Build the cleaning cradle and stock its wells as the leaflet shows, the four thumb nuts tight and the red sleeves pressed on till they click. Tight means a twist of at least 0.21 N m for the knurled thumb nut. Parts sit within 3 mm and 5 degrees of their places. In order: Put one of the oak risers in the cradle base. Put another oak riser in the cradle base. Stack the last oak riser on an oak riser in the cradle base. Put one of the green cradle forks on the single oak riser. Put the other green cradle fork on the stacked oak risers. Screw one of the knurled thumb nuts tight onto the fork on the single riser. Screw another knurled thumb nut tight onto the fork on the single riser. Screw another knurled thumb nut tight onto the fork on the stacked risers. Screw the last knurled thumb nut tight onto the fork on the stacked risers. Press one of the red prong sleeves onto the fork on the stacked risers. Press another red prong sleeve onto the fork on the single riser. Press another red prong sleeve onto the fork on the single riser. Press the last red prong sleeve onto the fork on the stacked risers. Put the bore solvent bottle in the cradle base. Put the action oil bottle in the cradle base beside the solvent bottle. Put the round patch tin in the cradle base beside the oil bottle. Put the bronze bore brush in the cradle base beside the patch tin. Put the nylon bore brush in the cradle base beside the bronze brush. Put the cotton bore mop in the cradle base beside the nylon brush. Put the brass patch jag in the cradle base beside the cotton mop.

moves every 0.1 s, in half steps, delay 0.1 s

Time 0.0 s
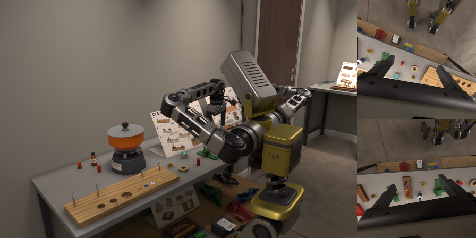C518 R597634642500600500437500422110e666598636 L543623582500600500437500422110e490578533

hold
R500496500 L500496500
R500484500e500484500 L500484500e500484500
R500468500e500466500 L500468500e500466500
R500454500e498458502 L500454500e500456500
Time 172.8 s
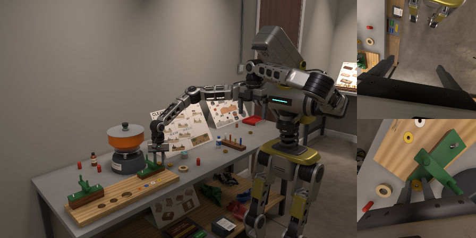C518 R468677595500600499400500500027e516592640 L579598553500600500567500426110e619553494

R499500510502580498500
R501500510502548498500
hold
hold
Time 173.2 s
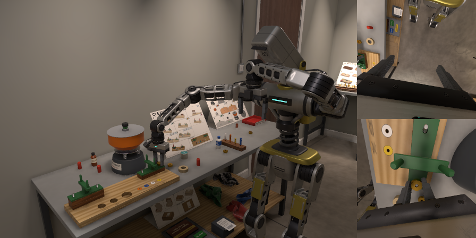C518 R467677595499600499412500547027e516591640 L578598553500600500567500426110e619553494

hold
R501500510502500498512
hold
hold
hold
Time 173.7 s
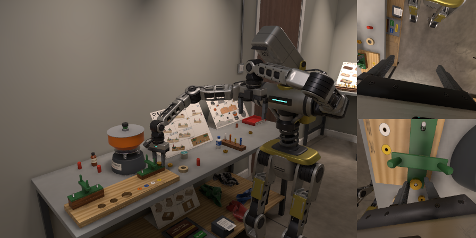C518 R468677597500600500412500547039e517591640 L579598553500600500567500426110e619553494

R500500498500482500500
R502500498500450500500
R502500500500422500500
R500500502500402500500
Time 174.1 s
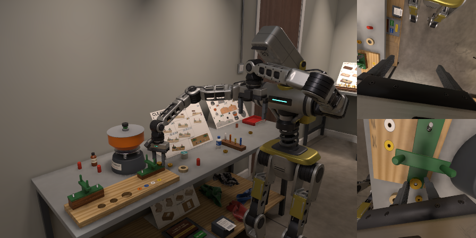C518 R468677596500600499403500524039e517592640 L579598553500600500567500426110e619553494

R500502500500392500500e500498498
R500500500500390500500
R500498498500390500500
R500500502500390500500
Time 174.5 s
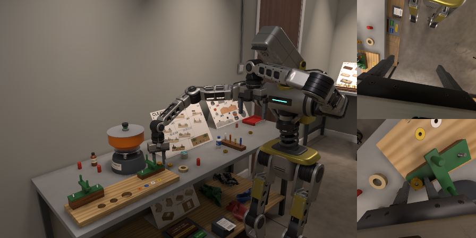C518 R468677596500600500411500455039e517592640 L579598553500600500567500426110e619553494

R500502502500390500500
R500500500500390500500e500502500
R500500500500390500500
R500500498500390500500e500498498
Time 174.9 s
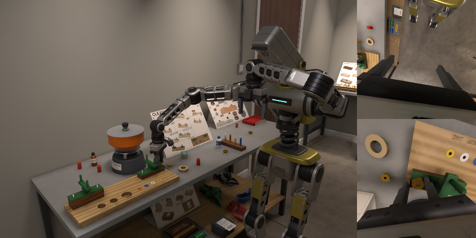C518 R468678597500600500473500404039e517593641 L578598553500600500567500426110e619553494

R500502500500390500500
R500498498498390500500
R500500502500390500500
R500500502500390500500e500500500
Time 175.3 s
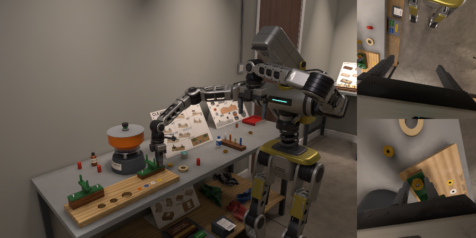C518 R468677596500600499553500415039e517594641 L579598553500600500567500426110e619553494

R500500500500390500500
R500500498500390500500
R500500500500396500500e500502500
R500500502500410500500
